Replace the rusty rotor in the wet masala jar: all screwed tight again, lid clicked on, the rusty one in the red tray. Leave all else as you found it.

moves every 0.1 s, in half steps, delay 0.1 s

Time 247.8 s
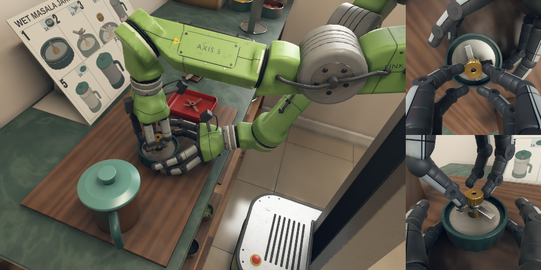C546 R485632367404526498499501600126t518427647i518570648m482555646r482449646e592570410 L479623365500600501554501416025t519521647i518479647m482485645r482514645e555558349

L502500498500480500500t500501500m500496501r500505501
L504500498500482500500m500496501r500505501
L504498500500488500500m500496501r500505501
hold
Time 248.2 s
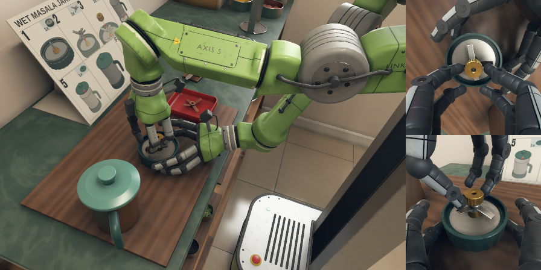C546 R485632367404526498499501600126t518427647i518570648m482556645r482449646e592570410 L479623364500600501564501423028t519522647i518478647m482481646r482519646e555557348

hold
Lm500498500
Lt499497500i500504500m500502500r500498500
L500502500t499495500i500506500m500504500r500495500
Lt500495500
L502502500500498500500t500499499i500501499m500504500r500495500
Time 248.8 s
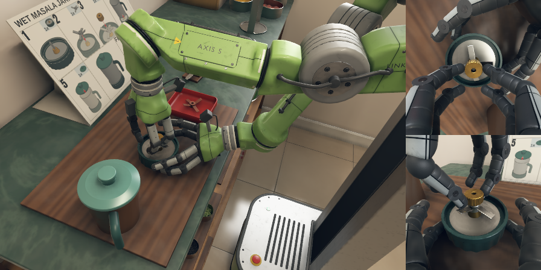C546 R485632367404526498499501600126t518427647i518570648m482555646r482449646e592570410 L480623364500600501565501424024t518520647i518480647m482480646r482520646e555557348

Lt500500499i500501499m500504500r500495500
Lm500504500r500495500
Li500501500m500504500r500495500
Lm500504500r500495500
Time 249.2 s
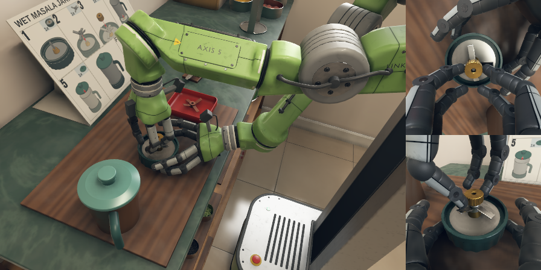C546 R485632367404526498499501600126t518427647i518570648m482556645r482449646e592570410 L480624364500600501565501424023t518520646i518480647m482485646r482514646e555557348

Lm500504500r500495500
Lm500504500r500495500
Lm500505500r500495500
Lr500496500
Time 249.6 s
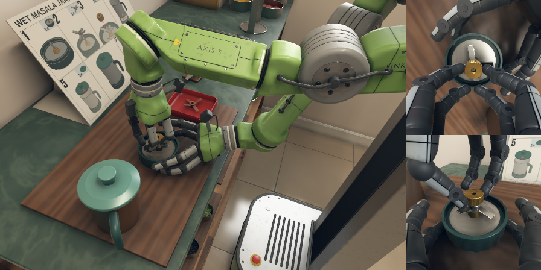C546 R485632367404526498499501600126t518427647i518570648m482556646r482449646e592570410 L480624364500600501565501424024t518520646i518480647m482489646r482508647e555557348

Lm500505500
L500500502500512500500t500495499i500509497m500507497r500492496
L498500504500524500500t500484494i500525489m500523487r500477486
L498500504500532500500t500474487i500539478m500535475r500464474
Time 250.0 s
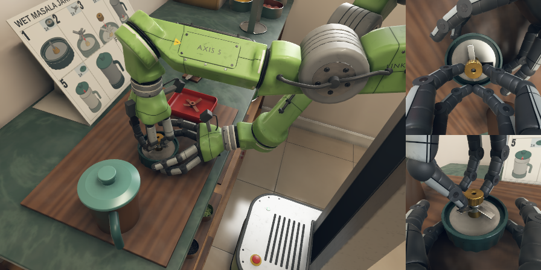C546 R485632367404526498499501600126t518427647i518570648m482555646r482449646e592570410 L479624364500600501563501423023t518519646i518481647m482493647r482506647e555558348

L498498504500530500500t500472485i500541475m500537472r500462471
L500498504500520500500t500472485
Lm500537473
hold
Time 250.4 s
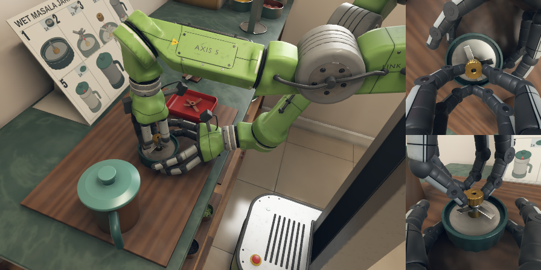C546 R485632367404526498499501600126t518427647i518570648m482556645r482449646e592570410 L479624365500600501548501412018t519517645i518483646m482494645r482504645e554558349

hold
L500498502500514500500
L500498504500526500500
L500498504500522502500
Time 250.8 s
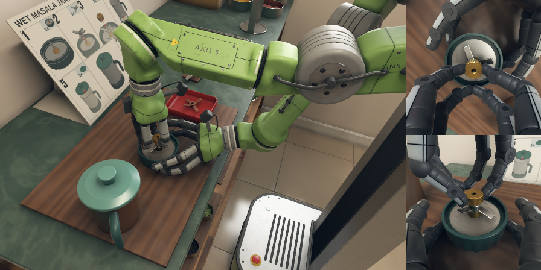C546 R485632367404526498499501600126t518427647i518570648m482556645r482449646e592570410 L479624365500600501545501410018t519517645i518483646m482494645r482504645e554558349

hold
hold
L500498504498514500500
L500498504498526500500
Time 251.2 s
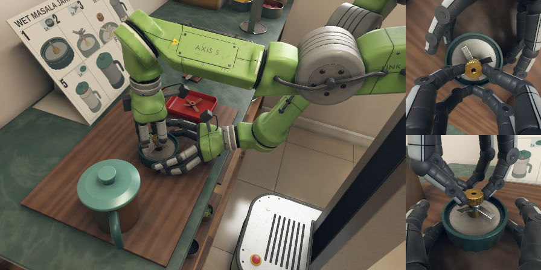C546 R486632367404526499499501600126t518427647i518570648m482556645r482449646e592570410 L479624365500600501536501407018t519517645i518483646m482494645r482504645e554559349

L500498504500522500500
hold
hold
L502498504500514500500
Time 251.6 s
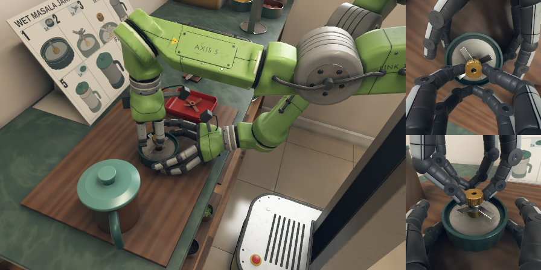C546 R485632367404526499499501600126t518427647i518570648m482556645r482449646e592570409 L478624366500600501525501403018t520517645i518483646m482494645r482504645e554559349

L500498504500526500500i501540476
L500498504500522500500i501540476
Li502540476
Li502540476
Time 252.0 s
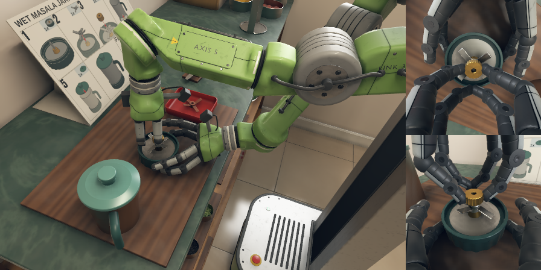C546 R485632367404526499499501600126t518427647i518570648m482555645r482449646e592570409 L478624367500600501514501401018t520517645i518483646m482494645r482504645e554559349

Li502540476
L502498502500504500500i502540476
L502498504500516500500i502540476
L500498504500526500500i502540476
L500498504500522500500i502540476
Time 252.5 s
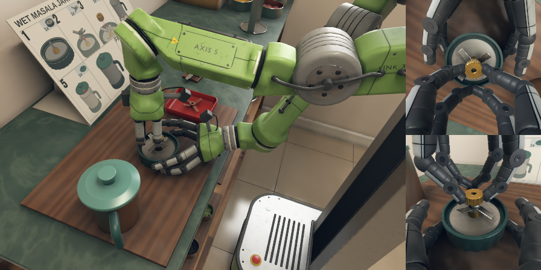C546 R485632367404526499499501600126t518427647i518570648m482556645r482449646e592570409 L478624367500600501510501401018t520517645i518483646m482494645r482504645e554559349

Li503540476
Li503540476
Li503540476
L502498502500504500500i503540476
L502498504500516500500i503540476
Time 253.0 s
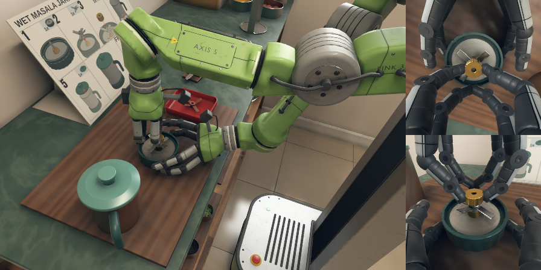C546 R486632367404526499499501600126t518427647i518570648m482555645r482449646e592570409 L478624367500600501502501400019t520517645i518483646m482494645r482504645e554560349

L502498504500526500500i503540476
L502498504500522500500i504541476
Li504541476
Lt497472485i504541475
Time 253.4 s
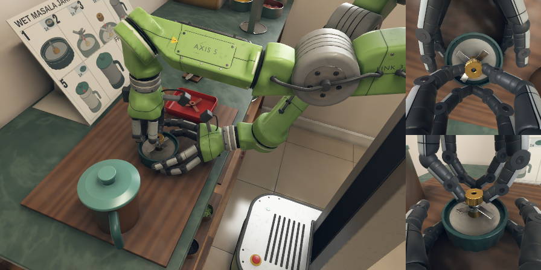C546 R486632367404526499499501600126t518427647i518570648m482555645r482449646e592570409 L478624368500600501491501400019t521517645i518482646m482494645r482504645e554560350

Li504541475
Rt500499499i500503499m500481500r500518499e496494498 Lt498478490i503533483m500529481r500470480e498490500
R506504503t500499500i500501500m500494501r500506501 L498496500t500493497i501512496m500511495r500489495
R506496503i500499500m500501500r500499500 Lt501501500i500499500m500499500r500501500
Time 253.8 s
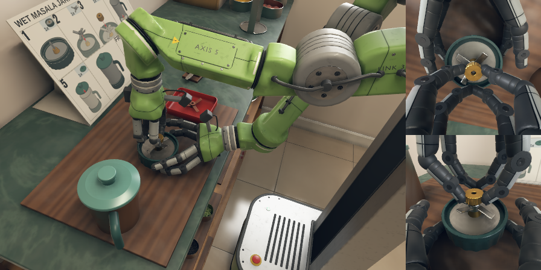C546 R485632367403526499499501600126t518427647i518571648m482555645r482449646e591569409 L479624368500600501489501401018t518517645i518483646m482494645r482504645e554560350

R506496503t500501500i500498500 Lt501502500i500498500r500501500
R504494502t500503500i500497500 L500496502t501502500i500498500m500499500r500501500
Rt500504500i500497500 Lt501503500i500499500m500499500r500501500
Rt500504500i500497500 L504496502t500506501i500495500m500493500r500507500
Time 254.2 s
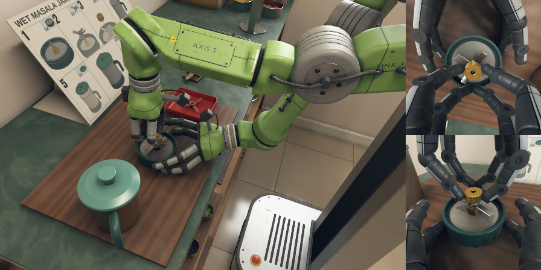C546 R486632367404527499499501600126t518427647i518570648m482556646r482447646e592568410 L478624368500600501489501401024t520519645i518480647m482492646r482506646e554559350

Rt500504500i500496500 L504490500t499512501i500490500m500482500r500518500
Rt500503500i500496500 L502482500t499516501i500485500m500476500r500526500
Rt500502500 L502468502498498500500t499519501i500482500m500475501r500527501
L502456502498494500500t499519500i500481500m500477500r500525500
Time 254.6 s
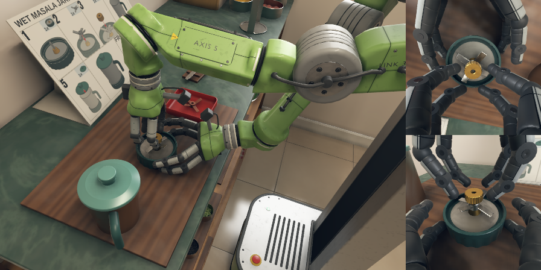C546 R486632367404527498498501600116t518433647i518565648m482556646r482447646e592568410 L478622368500600501489501401043t519530646i518471647m482478646r482520646e554558350

R506498501 L502452502500484500500t499519500i500481500m500479500r500522500
R514494502 L502454500500474500500t500519500i500481500m500480500r500520500
R536486502e537510524 L502458496498466498500t500518500i500481500m500480500r500520500
R561474503i500502499m500504500r500496500e556512536 L501464490498462498500t500516500i500481499m500481499r500519499
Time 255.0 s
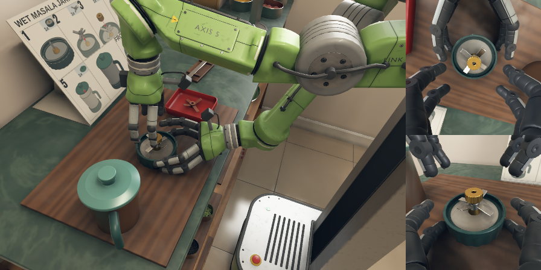C546 R487632367404527498498500600114t518433647i518563648m482556646r482447646e593568410 L478613368499600501499501400089t518554647i518449647m482452647r482548647e554554350

R585468504i500503499m500509501r500491501 L496474478500460500500t500513499i500484499m500483499r500517499
R593464504500500502500t500500499m500511501r500486501 L492482469500460500500t500509499i500491499
R577472501i500502499e537500526 L492488461500460500500t500503500i500497500m500494500e491500489
R548478501m500503500 L489486457500460500500t500499500
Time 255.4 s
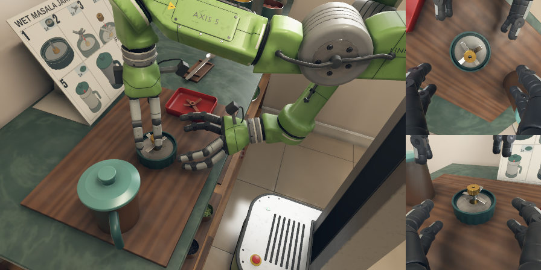C546 R502626368404528498498501600116t518434647i518565647m482564646r482439646e606569419 L477608363500600500527500404126t519572646i518429646m482431646r482570646e553549349

R522490502 L489488455498462500500
R508498501t500499500i500501500m500499500 L487490457498462500500
L489490457500460502500
L489488457500460502500
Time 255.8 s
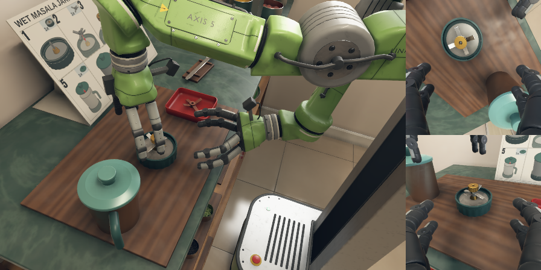C546 R508623368404527498498500600117t518433646i518566647m482567646r482433647e610568422 L474605354500600500552499415126t519571647i518429647m482429646r482571646e551548346

L491486457500462500500
L491486457498462500500
L491488457498460500500
L489488459500460500500
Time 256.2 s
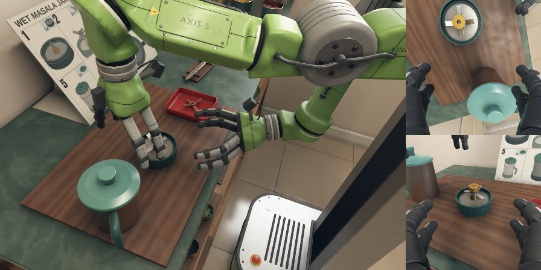C546 R508623368404527498498500600119t518433647i518567647m482567646r482433647e610568422 L472603345500600500574500433126t519571646i518429647m482429646r482571646e549546343

L489488457500462500500
L489488457500462502500
L491488457498460502500
L491486457498460500500
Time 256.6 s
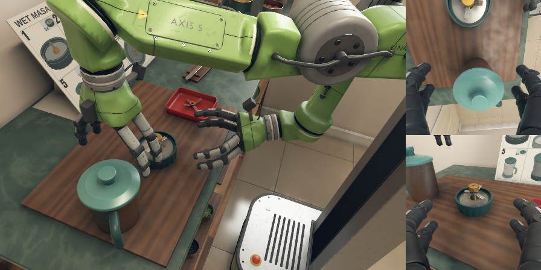C546 R508623368404527498498500600119t518433647i518567647m482567646r482433647e609568422 L469601336500600500590500456126t519571646i518429647m482429646r482571646e546543340

L491488459500462500500
L490490463500466500500
L493492473500474500500
L498494484498484500500
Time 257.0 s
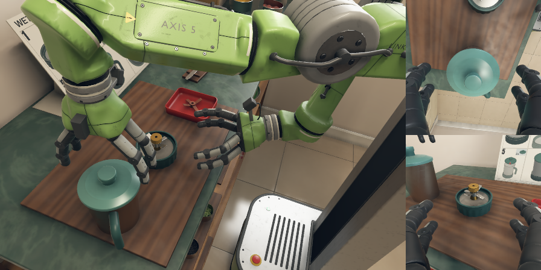C546 R508623368404527498498500600119t518433647i518567647m482567646r482433647e610568422 L467599327500600500598500482126t519571646i518429647m482429646r482571646e543541337

L501494492498492502500
hold
hold
L502498502500500500500
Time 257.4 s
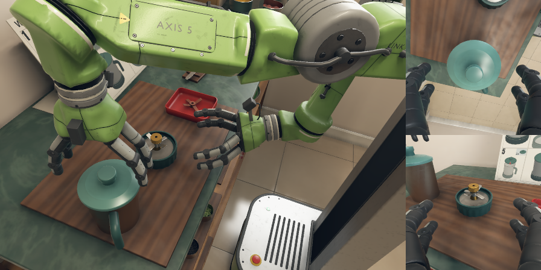C546 R508623368404527498498500600119t518433647i518567647m482567646r482433647e610568422 L466599325500600500599500490126t519571646i518429647m482429646r482571646e543540336

hold
hold
Re495488494 L502510502e500496500
L504526502e500502500
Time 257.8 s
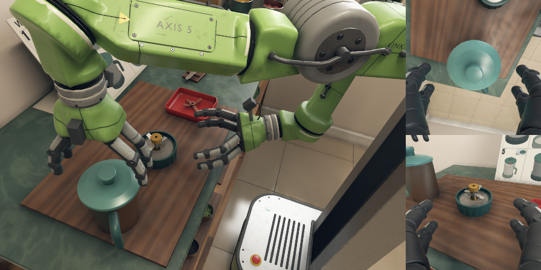C546 R508623368404527498498500600119t518433647i518567647m482567646r482433647e610568422 L466599325500600500599500490126t519571646i518429647m482429646r482571646e542540336

L506546501
L506562501
L502562502
L502558502
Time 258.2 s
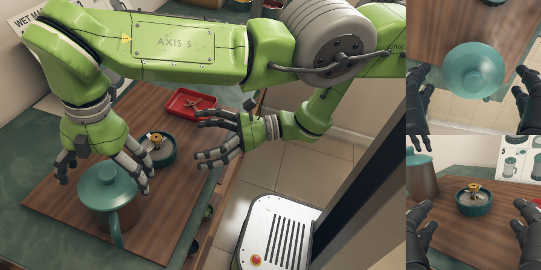C546 R508623368404527498498500600119t518433647i518567647m482567646r482433647e609567421 L466607325500600500599499490126t519571646i518429647m482429646r482571646e542542336

L502544502
L502528500
L502512502
L504502502
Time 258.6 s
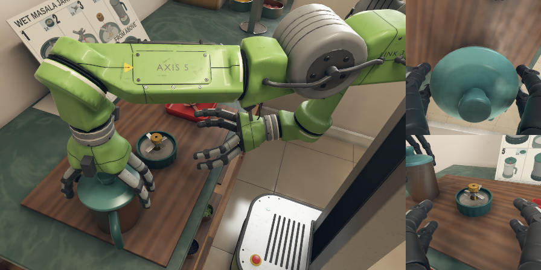C546 R508623368404527498498500600119t518433647i518567647m482567646r482433647e609567421 L466617325500600500599500490126t519571646i518429647m482429646r482571646e542546336

hold
hold
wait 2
L502500500t500494500i500505500m500506500r500493500
Lt500488500i500511500m500512500r500488500
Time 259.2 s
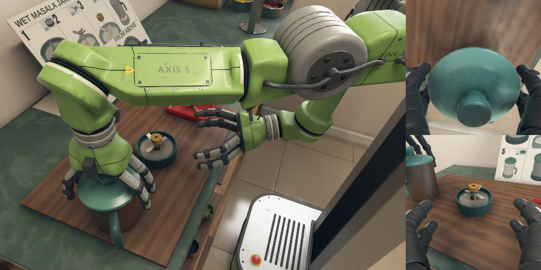C546 R508623368404527498498500600119t518433647i518567647m482567646r482433647e609567421 L466618325500600500599500490126t519571646i518429647m482429646r482571646e542547336

Lt500488500i500511500m500512500r500487500
Lt500491500i500511500m500511500r500488500
Lt500495500i500511500m500512500r500488500
Lt500496500i500511500m500511500r500494500
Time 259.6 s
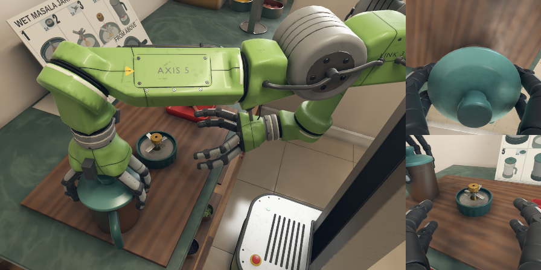C546 R508623368404527498498500600119t518433647i518567647m482567646r482433647e609567421 L466618325500600500599500490101t519558647i518441647m482441647r482558646e542547336

Lt500495500i500504500m500505500r500499500
L502498502t500498500i500500499m500501500r500498500
Lt500492501i500519500m500520500r500478500
Lt500470498i500550490m500550489r500448489
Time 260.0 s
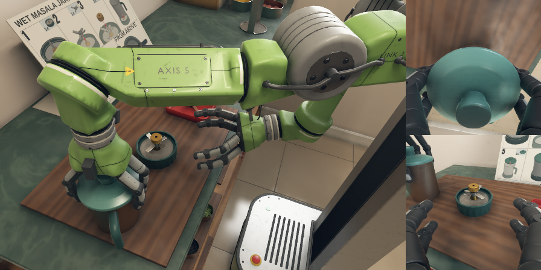C546 R508623368404527498498500600119t518433647i518567647m482567646r482433647e609567421 L466618325500600500599500490093t519555647i518446647m482447646r482554646e542547336

Lt500450490i500572472m500572471r500429471
Lt500448487i500575466m500575465r500426466
L502492502
L502484502500498500500t499451488
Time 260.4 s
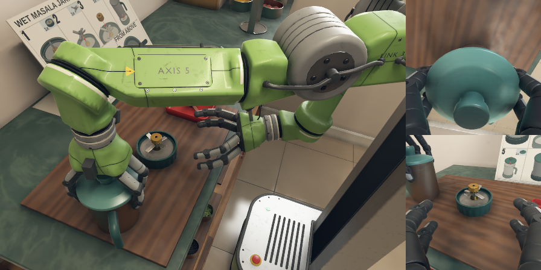C546 R508623368404527498498500600119t518433647i518567647m482567646r482433647e609567421 L466618325500600500599500490086t519550646i518448646m482448646r482550646e542547336

L502466502500490500500t499455490i500572470m500572469r500430470
L505450506500480500500t499460493i500567476m500567475r500436476
L510438521500462500500t499466496i500560483m500561482r500442483
L519440540500446500500t500470498i500555487m500555486r500447487e516476514
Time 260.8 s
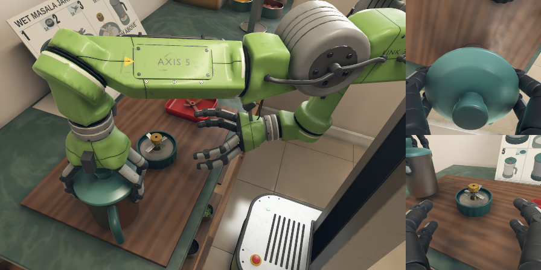C546 R508623368404527498498500600119t518433647i518567647m482567646r482433647e609567421 L466613325500600500600500497086t519550646i518448646m482448646r482550646e543544336

L528452567500436500500t500473499i500551489m500552488r500451489e525492523
Re498498498 L534466587500432500500t500475499i500549490m500550489r500453490e529510529
Re498496498 L539472596500430500500t499472498i500552488m500552487r500450488e532518531
Re498494498 L539474598500430500500t499465496i500561482m500561481r500442483e527516529
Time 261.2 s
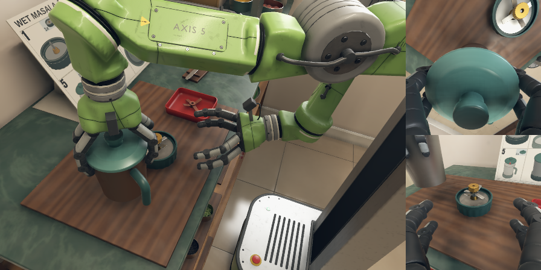C546 R508623368404527498498500600119t518433647i518567647m482567646r482433647e609567421 L470603337499600499593501538087t519551646i518448646m482448647r482550646e548543341

Re500504502 L539474598502430498500t499461494i500566478m500566477r500437479
L537476598502430498500t500459493i500567476m500567475r500436477
L534482589502432500500
L531494577500436500500t500460493i500566477m500566476
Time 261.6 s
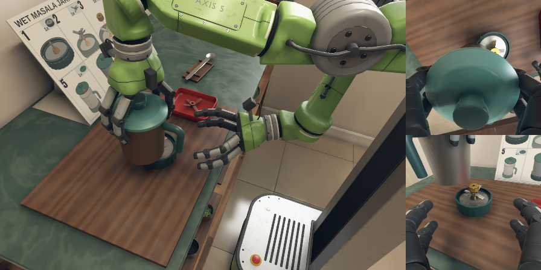C546 R508623368404527498498500600119t518433647i518567647m482567646r482433647e609567421 L478599357500600499563501578087t519551646i518448646m482448647r482550646e554543347

L524504550502452500500t499461494i500564479m500565478r500437479
L513508527502468500500t499463495i500563481m500563480r500439480
L505508509t499465496i500561482m500561481r500441482
Lt499466496i500559483m500560482r500443483
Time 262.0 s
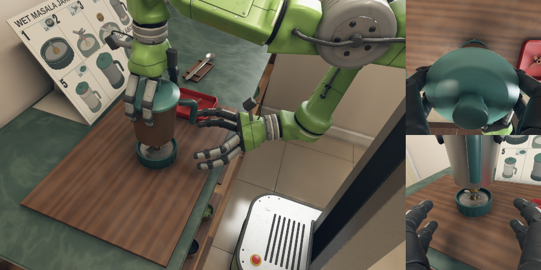C546 R508623368404527498498500600119t518433647i518567647m482567646r482433647e609567421 L482599368499600500532501595087t519550646i518448646m482448647r482550646e557542349

L502498500500500500500t499467496i500558484m500559483r500443484
Lm500558483r500444484
L504498502500496500500i500557485m500557484
L508506501499482506500
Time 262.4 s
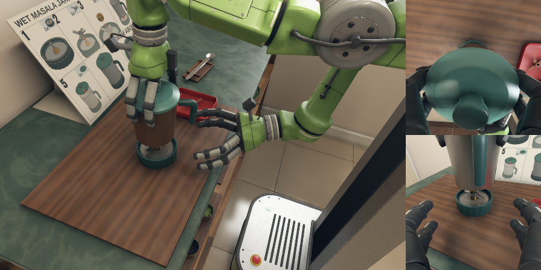C546 R508623368404527498498500600119t518433647i518567647m482567646r482433647e609567421 L482600368500600500530500595087t519551646i518448646m482448646r482550646e557542349

L514516502496466515500
L519524504494458519500
L519526504494458519500
L512524503495474513500
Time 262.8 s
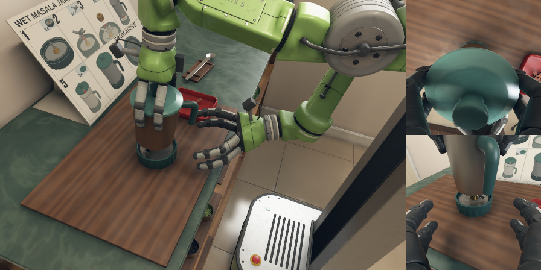C546 R508623368404527498498500600119t518433647i518567647m482567646r482433647e609567421 L483603368492600496510504599087t519551646i518448646m482448646r482550646e563545349

L506522501
L506514503
L509508505500500500500
L513502507
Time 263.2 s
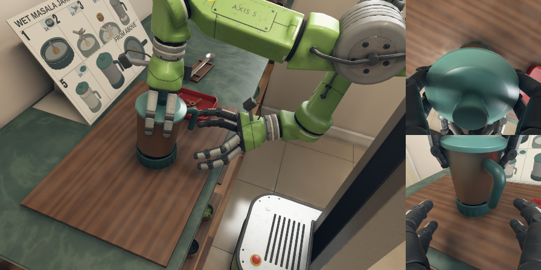C546 R508623368404527498498500600119t518433647i518567647m482567646r482433647e609567421 L485608368487599493498507600087t519551646i518448646m482448646r482550646e566548348

L517500506
L513500505504500496500
L502502500505500489500
L494504497506500485500
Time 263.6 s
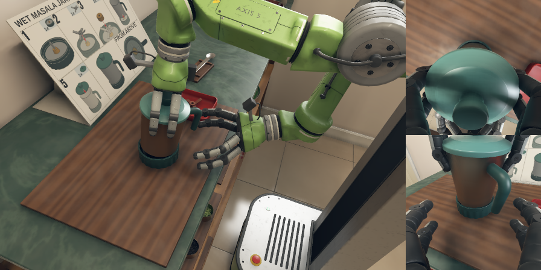C546 R508623368404527498498500600119t518433647i518567647m482567646r482433647e609567421 L487609369488599494498506600087t519551646i518448646m482448646r482550646e568548348

L492506497506500485500
L494506497507500487500
L496504496507500489500
L500506498
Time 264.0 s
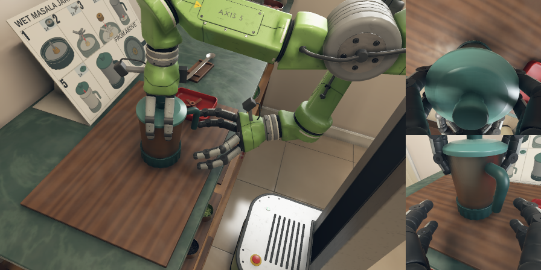C546 R508623368404527498498500600119t518433647i518567647m482567646r482433647e609567421 L485611369498600498498502600087t519551646i518448646m482448646r482550646e561547349

L504508500
L504510500
L500510498
hold
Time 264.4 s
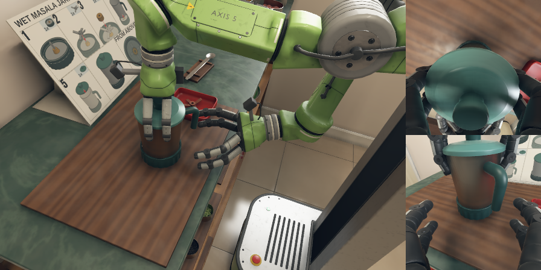C546 R508623368404527498498500600119t518433647i518567647m482567646r482433647e609567421 L485611368500600500499500600087t519550646i518448646m482448646r482550646e559546349

hold
hold
L502510498502516500500
Re500498500 L502510498502534500500e504518498
